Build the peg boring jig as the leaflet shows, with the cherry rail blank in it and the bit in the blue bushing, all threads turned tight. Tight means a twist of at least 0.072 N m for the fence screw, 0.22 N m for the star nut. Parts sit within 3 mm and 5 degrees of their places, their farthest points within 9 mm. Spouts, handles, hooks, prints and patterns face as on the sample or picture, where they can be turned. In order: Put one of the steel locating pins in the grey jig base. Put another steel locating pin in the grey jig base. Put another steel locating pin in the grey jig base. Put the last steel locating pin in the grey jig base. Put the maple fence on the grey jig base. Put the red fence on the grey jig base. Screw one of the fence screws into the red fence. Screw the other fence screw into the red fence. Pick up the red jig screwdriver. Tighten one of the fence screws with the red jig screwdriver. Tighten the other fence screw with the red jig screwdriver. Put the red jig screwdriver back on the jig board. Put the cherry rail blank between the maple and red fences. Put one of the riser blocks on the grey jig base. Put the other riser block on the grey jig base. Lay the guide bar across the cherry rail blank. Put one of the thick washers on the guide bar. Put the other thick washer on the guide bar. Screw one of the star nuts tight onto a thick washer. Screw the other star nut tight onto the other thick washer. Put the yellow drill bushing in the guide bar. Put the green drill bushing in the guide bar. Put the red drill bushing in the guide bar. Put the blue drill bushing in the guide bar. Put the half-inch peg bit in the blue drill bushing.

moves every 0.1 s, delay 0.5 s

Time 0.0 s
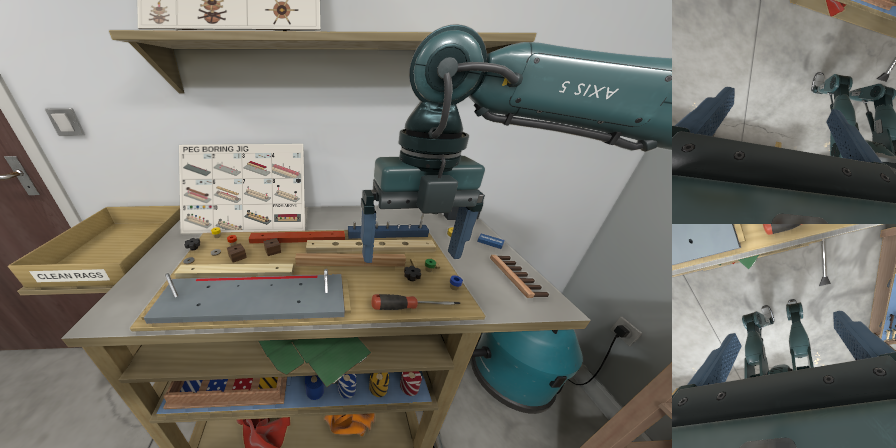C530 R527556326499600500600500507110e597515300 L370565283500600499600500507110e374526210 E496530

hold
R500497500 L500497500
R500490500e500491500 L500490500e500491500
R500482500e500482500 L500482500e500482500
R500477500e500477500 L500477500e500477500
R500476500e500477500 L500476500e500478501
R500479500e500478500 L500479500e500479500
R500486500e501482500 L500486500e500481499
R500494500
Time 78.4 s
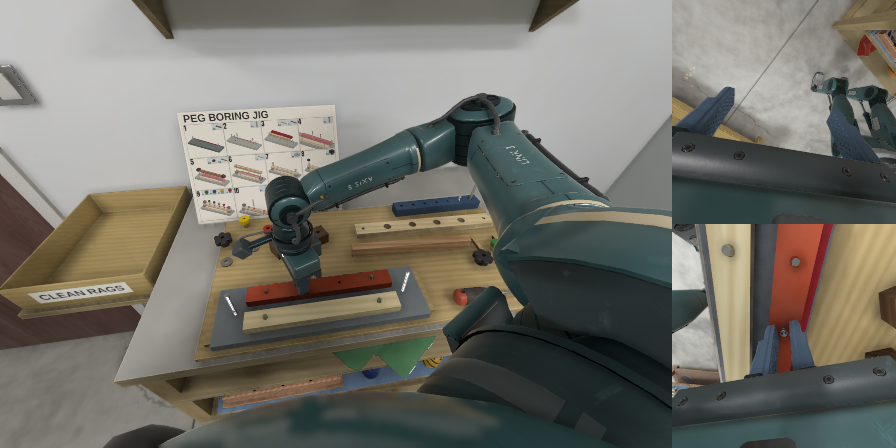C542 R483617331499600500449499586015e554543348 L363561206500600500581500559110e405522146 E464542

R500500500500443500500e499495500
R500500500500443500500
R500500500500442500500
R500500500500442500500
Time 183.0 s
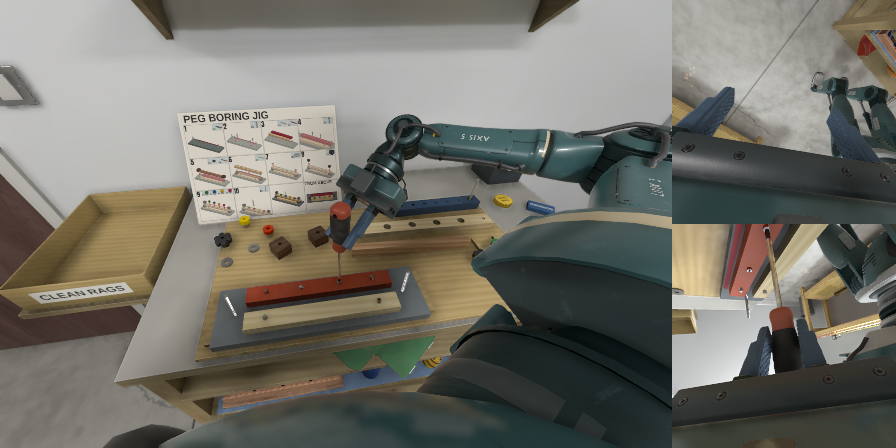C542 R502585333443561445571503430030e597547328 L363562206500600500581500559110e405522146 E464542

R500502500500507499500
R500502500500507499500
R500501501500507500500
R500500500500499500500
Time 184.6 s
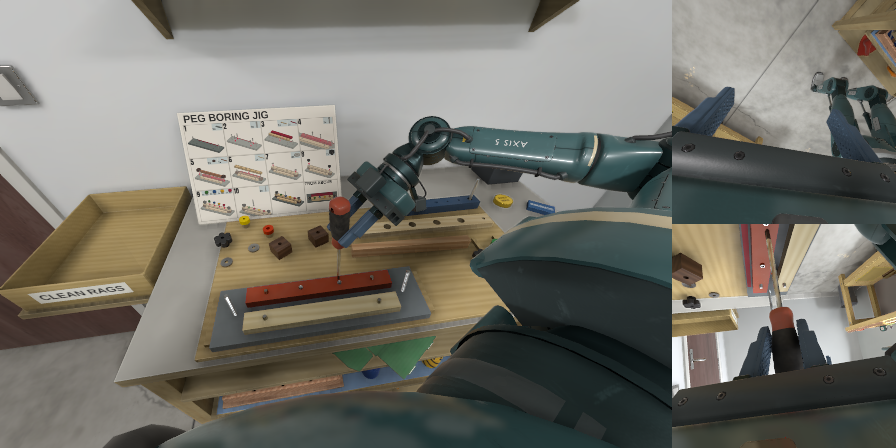C542 R501582334431561461551503414030e606545319 L363562206500600500581500559110e405522146 E464542

R485501496500469500500e448503526
R485501497500469500500e446499522
R485501498500469500500e442502518
R486501498500469500500e442503513
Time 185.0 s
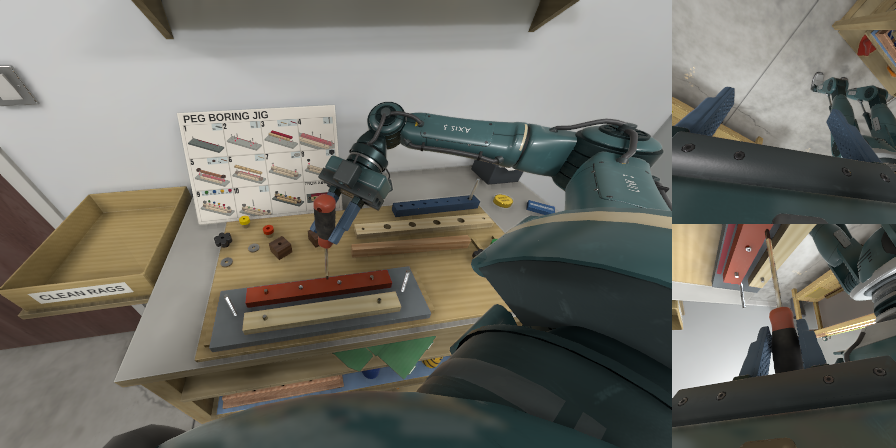C542 R495581331453562437582503443030e591548333 L363562206500600500581500559110e405522146 E464542

R488501499500471500500e447501508
R490501499501476500500e458494504
R494501499501486500500
R498500500
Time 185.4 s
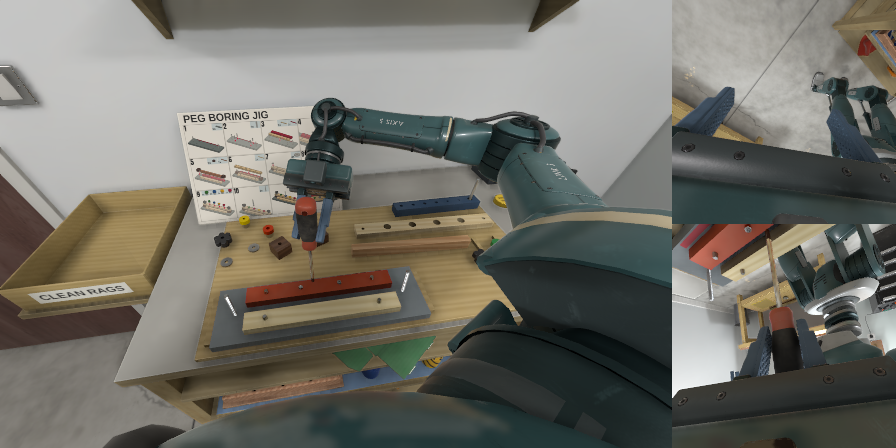C542 R488581330486562422599503485030e569549344 L363561206500600500581500559110e405522146 E464542

hold
hold
R500505500500501500500
R500510500
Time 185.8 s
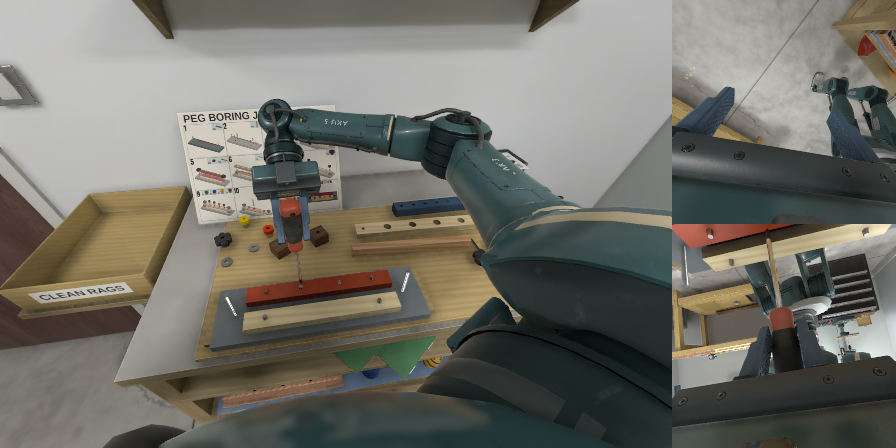C542 R484581329517562424597502523030e547550348 L363562206500600500581500559110e405522146 E464542

R500511500499501500500
R500508500
R500504500
hold
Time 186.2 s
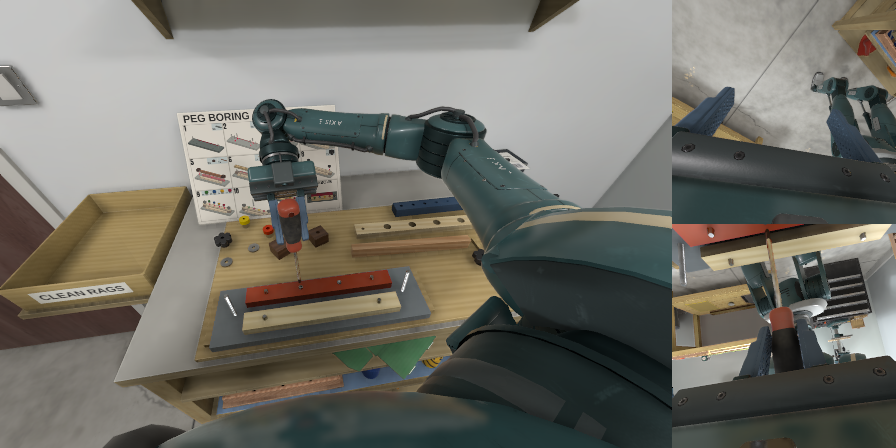C542 R483582329518562424597503525030e545549348 L363562206500600500581500559110e405522146 E464542

hold
R499503500501506500500
R499503500501513500500
R499503500501517500500
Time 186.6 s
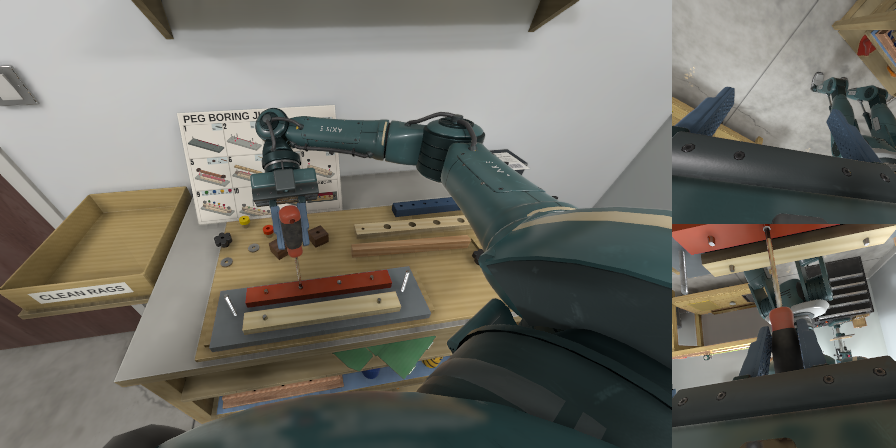C542 R483585330517562423597503524030e545551348 L363562206500600500581500559110e405522146 E464542

R499503500500518500500
R499503500500519500500
R499503500501519500500
R499502500501519500500
R499502501500519500500e527496494
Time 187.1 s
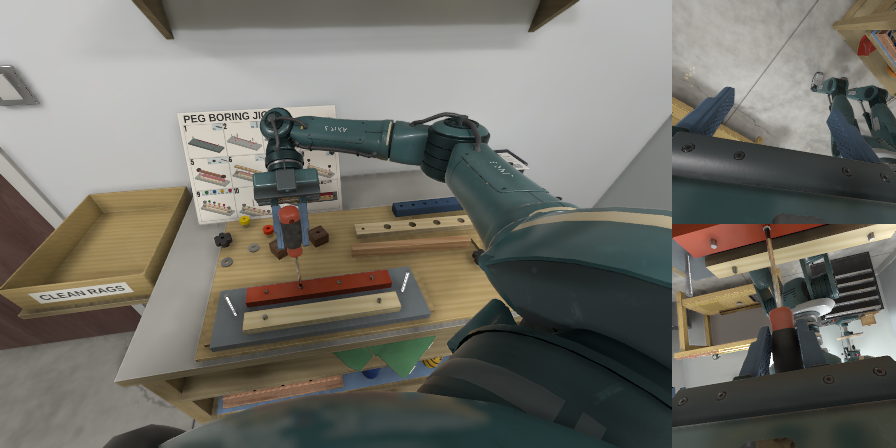C542 R483585330511562422599502515030e548551348 L363562206500600500581500559110e405522146 E464542

R499502501500519500500
R499502501500519499500
R499502501501519499500
R499502501501519499500
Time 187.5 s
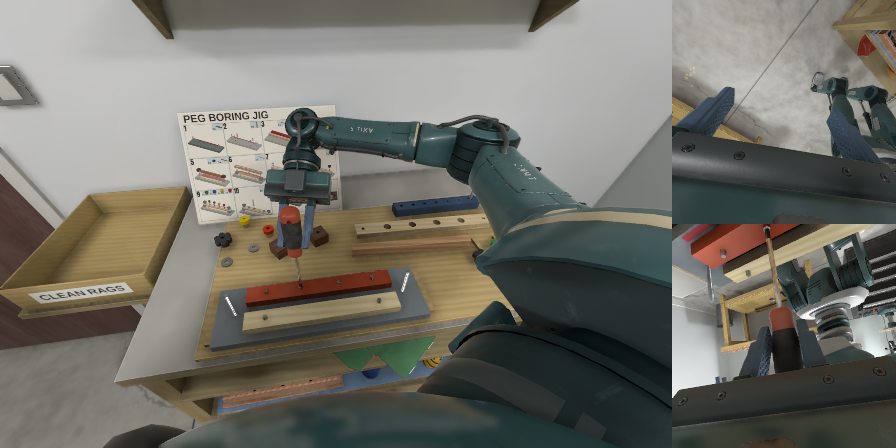C542 R483585329490562422599503489030e559552347 L363562206500600500581500559110e405522146 E464542

R500502501500519500500
R500502501500519500500
R500502501500519499500
R499502501500519499500
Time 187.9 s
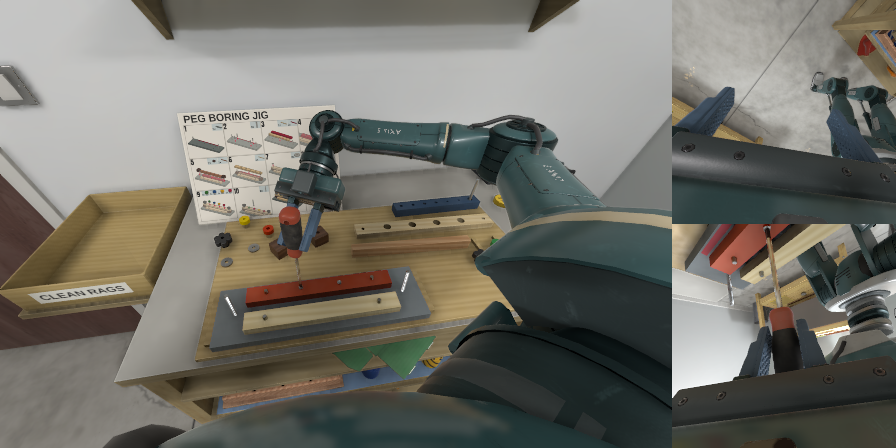C542 R482585330469561427593503463030e570550344 L363562206500600500581500559110e405522146 E464542

R500502501500519499500
R500502501500519499500
R500502501500519499500
R500502501500519499500
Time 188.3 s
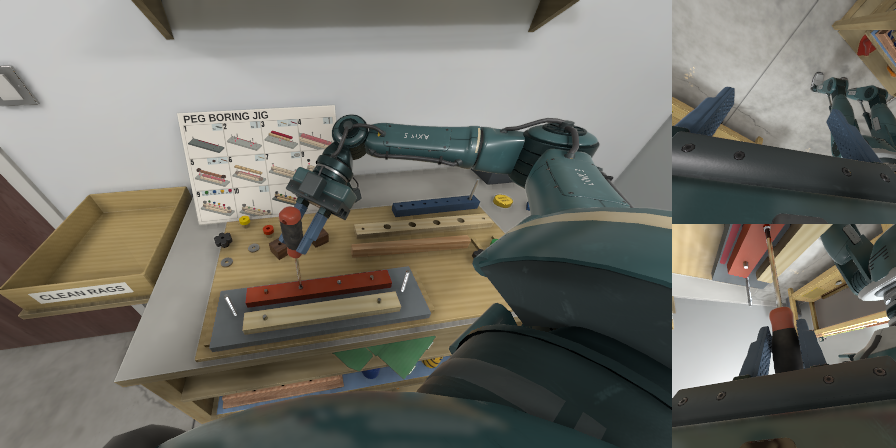C542 R482585330450561438579503439030e581550340 L363562206500600500581500559110e405522146 E464542

R500503501500519499500
R500503501500519499500
R500503501500518499500
R500503501499518499500
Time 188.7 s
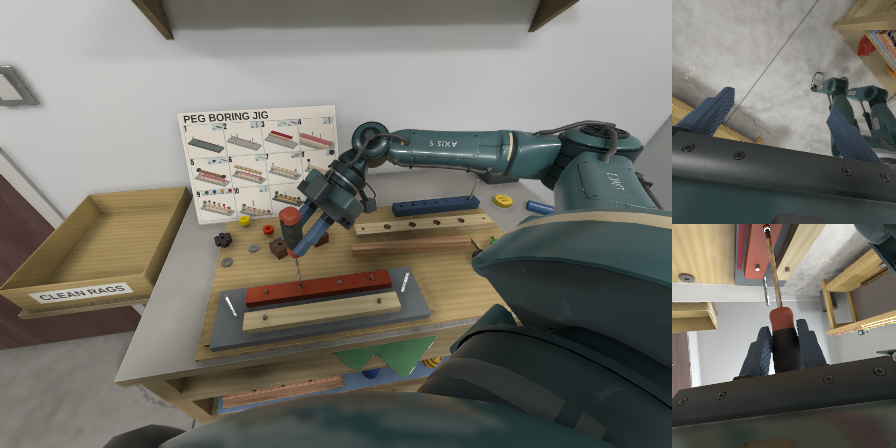C542 R482585330435561454560503420030e589549335 L363562206500600500581500559110e405522146 E464542

R501503501499519499500
R501503501499519499500
R500502501499517499500
R500502500499514500500
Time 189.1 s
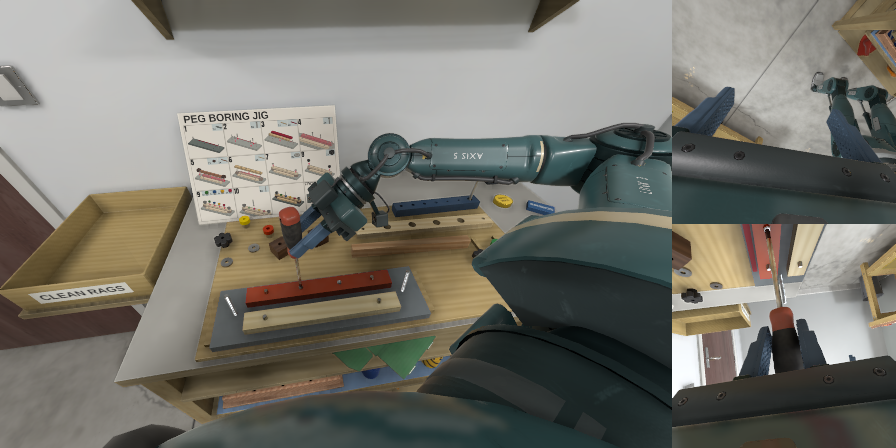C542 R482585331425561474535503407030e596547330 L363562206500600500581500559110e405522146 E464542

R500502500499508500500
hold
R500502500499501499500
hold
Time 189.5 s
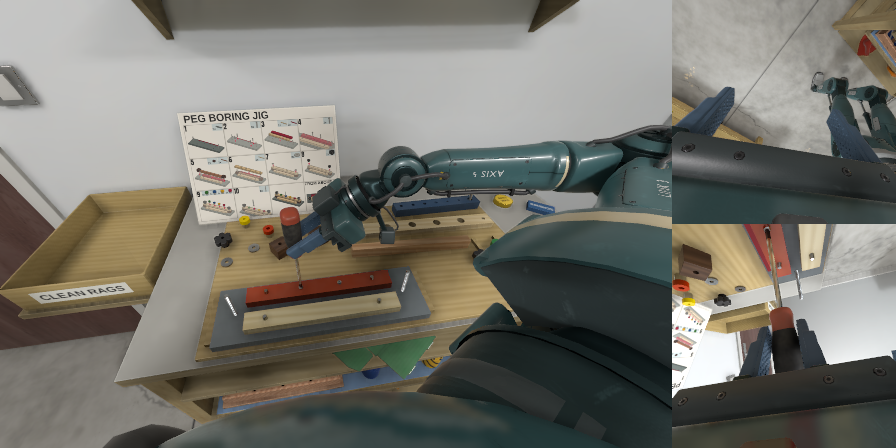C542 R482585331421561494509503400030e599546326 L363562206500600500581500559110e405522146 E464542

R500502499
hold
hold
R500498499499499500500
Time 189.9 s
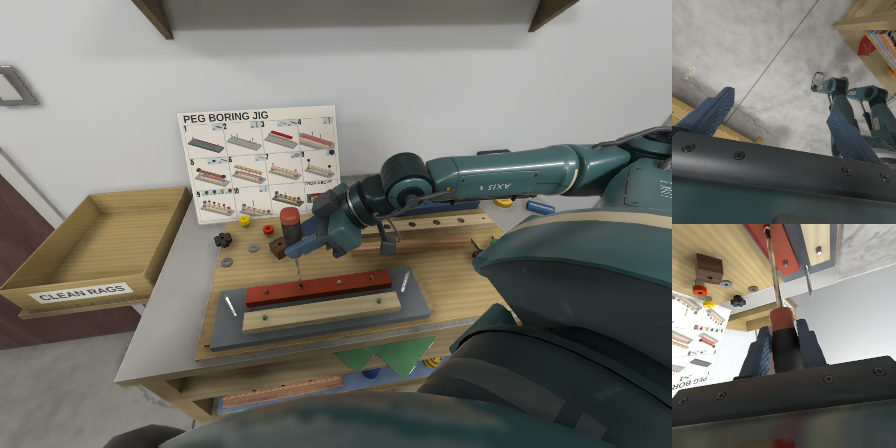C542 R482585331421561504496502400030e600546326 L363562206500600500581500559110e405522146 E464542

R500494499499496499500
R500494499500487499500
R500498499500479500500
R500500499500473501500
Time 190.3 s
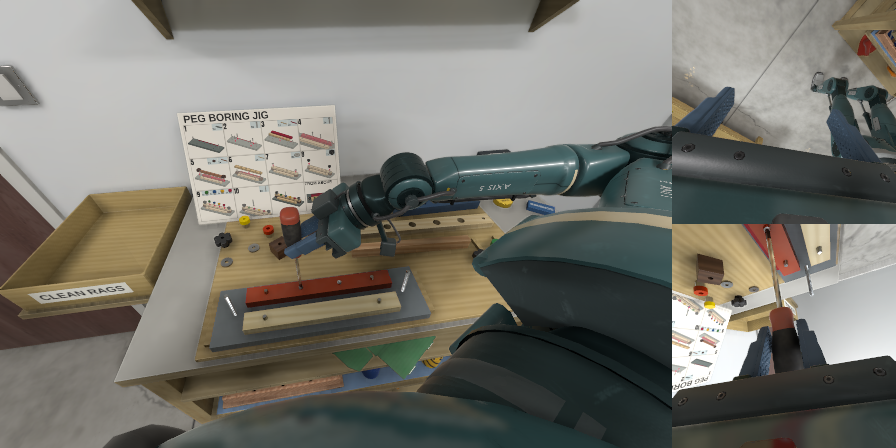C542 R482585331421561505496502400030e600546326 L363562206500600500581500559110e405522146 E464542

R500500499500468501500
R500499498500464500500e475500522
R500499497500462501500
R500498497500462501500
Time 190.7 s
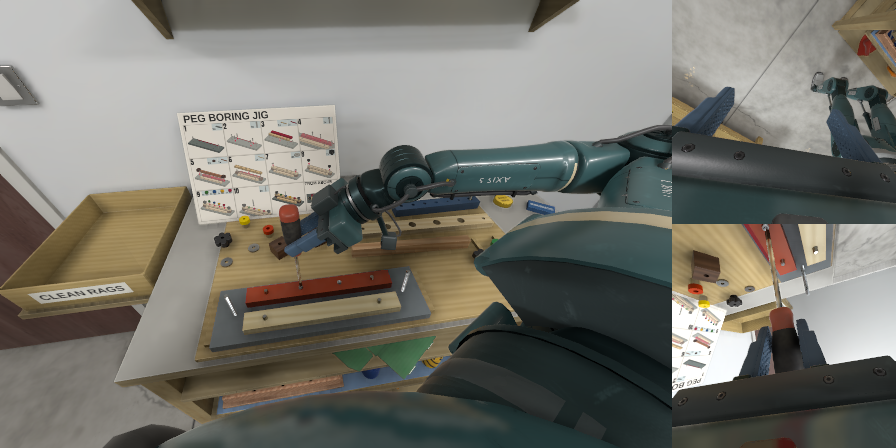C542 R482584331422562498504502400030e600546326 L363562206500600500581500559110e405522146 E464542

R501500498500462501500
R502500499500463500500
R502500498500463500500
R502500498500463500500
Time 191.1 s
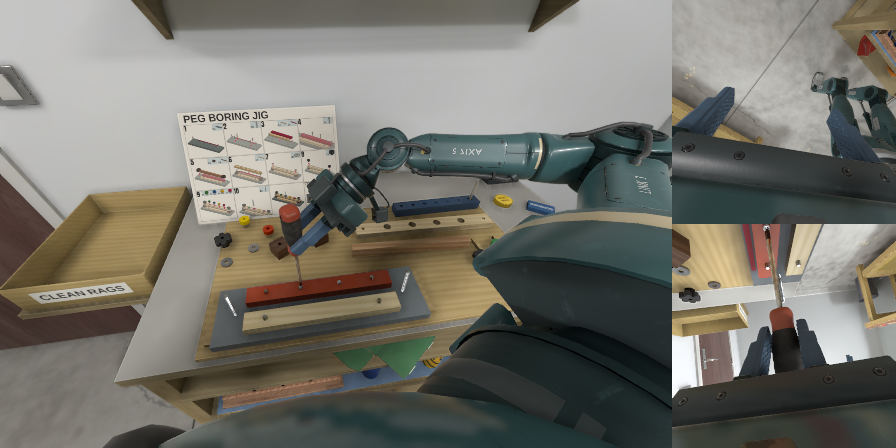C542 R482584331430562464547502412030e593547332 L363562206500600500581500559110e405522146 E464542

R502500499500462500500
R502500500501464500500e448497510
R502500500501468500500
R502500500500475500500
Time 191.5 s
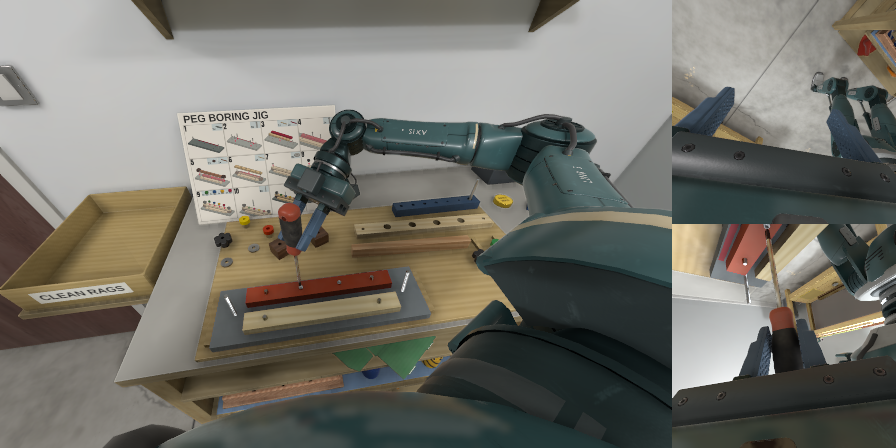C542 R482583330459561433586502449030e576549342 L363562206500600500581500559110e405522146 E464542

R501500500500487500500
hold
hold
hold
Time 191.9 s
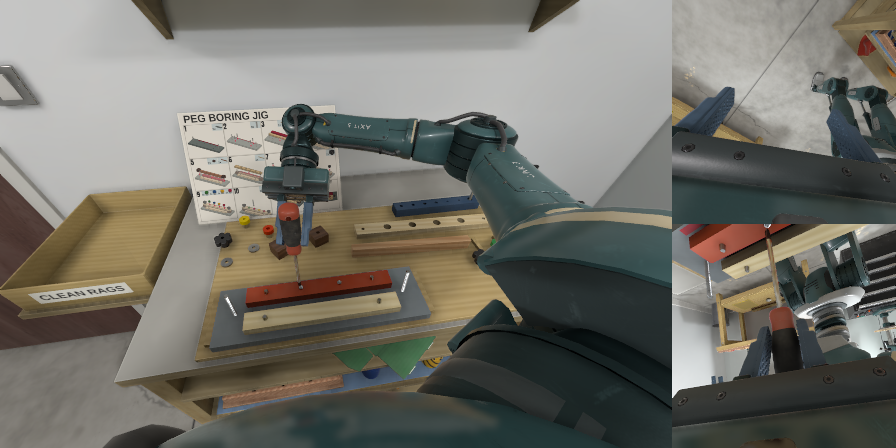C542 R483583329499562421600503501030e554550348 L363562206500600500581500559110e405522146 E464542

R500503500500500499500
R500505500
R500506500
R500505500
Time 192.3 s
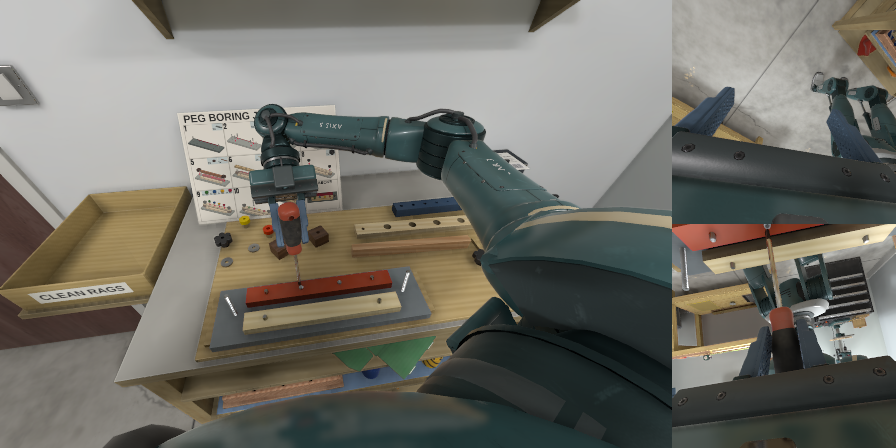C542 R483583330517562423597503524030e545550348 L363562206500600500581500559110e405522146 E464542

hold
hold
hold
R500503499501506500500
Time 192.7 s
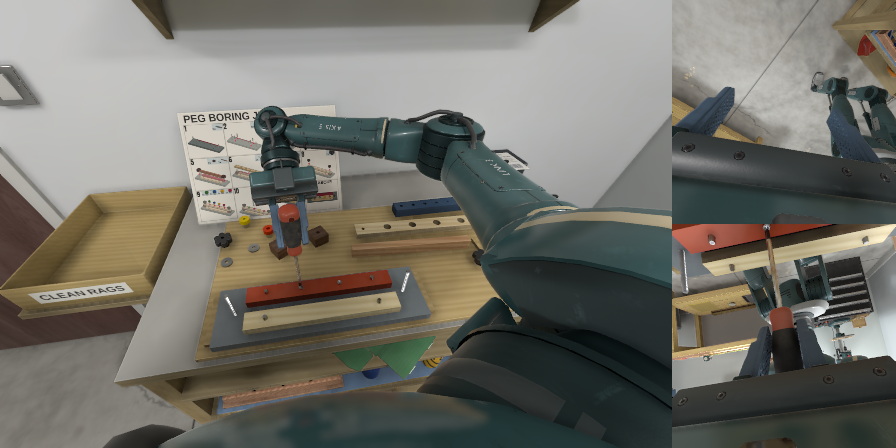C542 R483584330518562423597502524030e545550348 L363562206500600500581500559110e405522146 E464542

R500503499501513500500
R500503500500517501500
R499503500500518500500
R499503500500519500500
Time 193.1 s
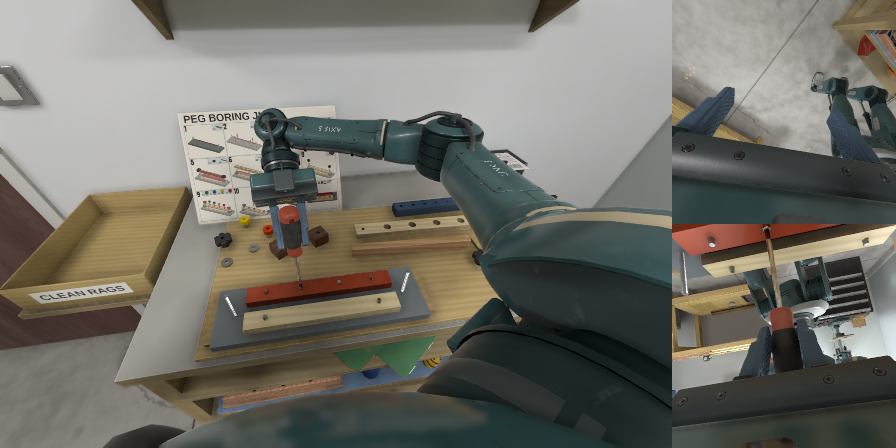C542 R483585330518562423597502524030e545550348 L363562206500600500581500559110e405522146 E464542

R499502500500519500500
R499502501500519500500e527497495
R499502501501519499500
R499502501501520499500
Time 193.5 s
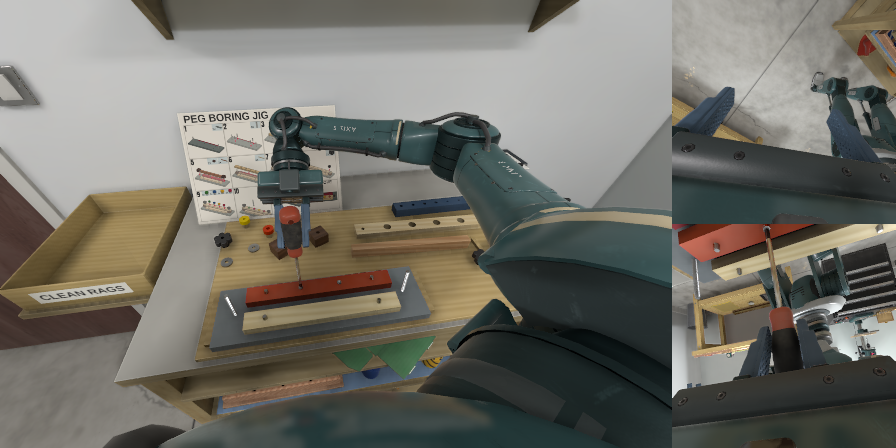C542 R483585330503562421600503506030e551551348 L363562206500600500581500559110e405522146 E464542

R499502501500519500500
R500502501500519500500
R499502501500519499500
R499502501500519499500
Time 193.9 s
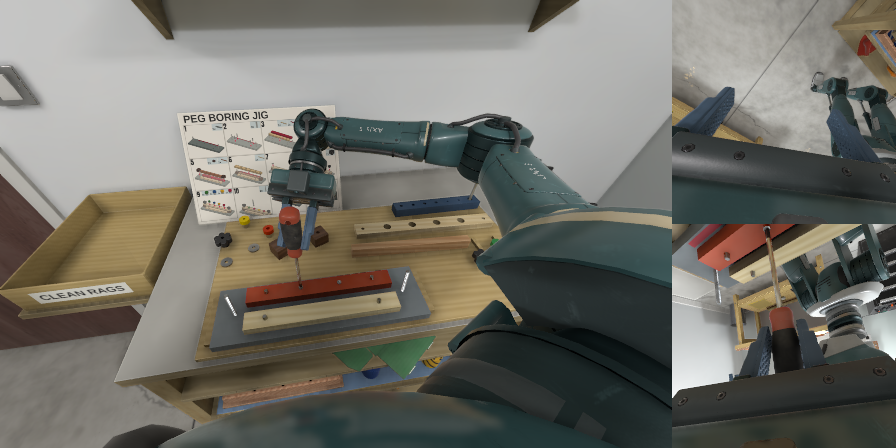C542 R483585330482561423598503479030e562551346 L363562206500600500581500559110e405522146 E464542

R500502501500519499500
R500502501500519500500
R500502501500519499500
R500502501500519499500
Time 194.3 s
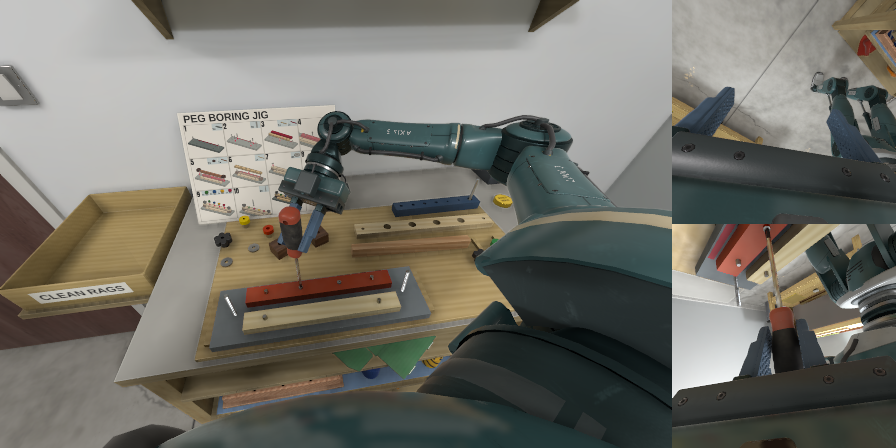C542 R482585330462561431588503453030e573550343 L363562206500600500581500559110e405522146 E464542

R500502501500519499500
R500502501500519499500
R500502501500519499500
R500502501500519499500
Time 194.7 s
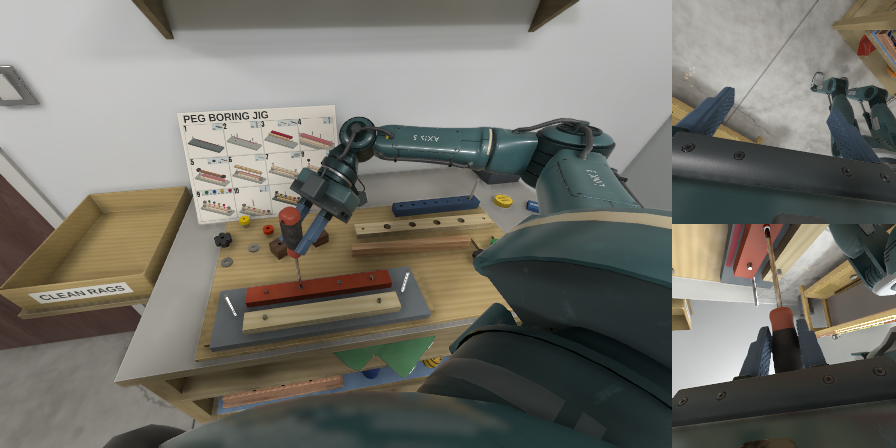C542 R482585330444561444573503431030e583549339 L363562206500600500581500559110e405522146 E464542

R500503501500519499500
R501503501500519499500
R501503502499519499500
R501503502499519499500
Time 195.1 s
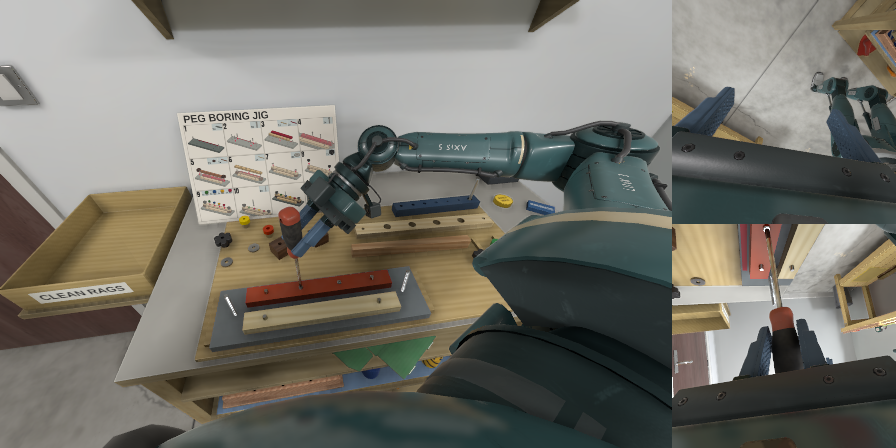C542 R482585330431561461551503414030e591548333 L363562206500600500581500559110e405522146 E464542

R500503501499518499500
R500502501500517499500
R500502501499514499500
R501502500499509500500
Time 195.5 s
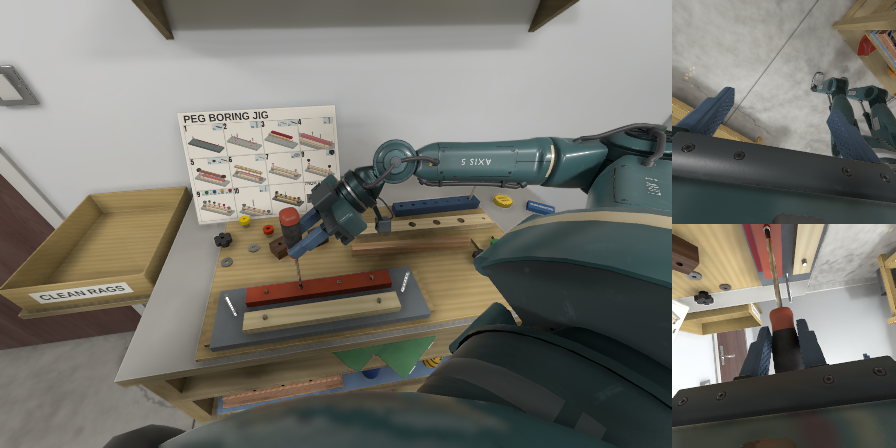C542 R482585331423561481526503403030e597547329 L363562206500600500581500559110e405522146 E464542

R501502500
hold
hold
R500498500499498499500
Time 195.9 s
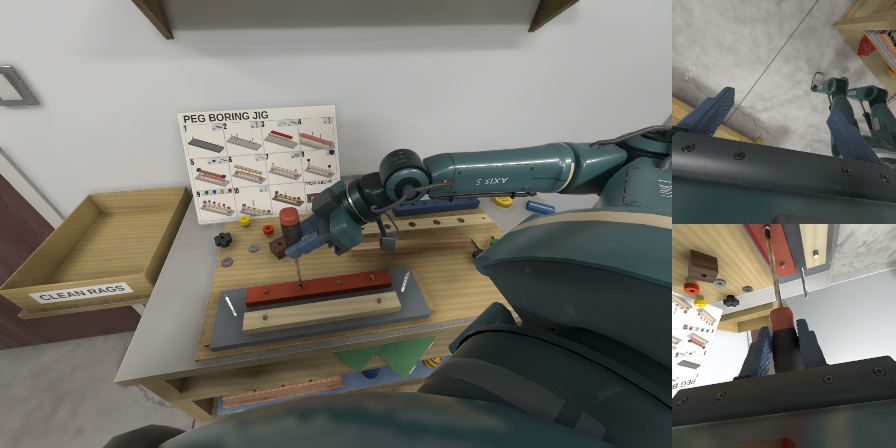C542 R482585331421561501501503400030e600546326 L363562206500600500581500559110e405522146 E464542

R500495499499495499500
R499495499500486499500
R500497499501478500500
R500499499500472500500
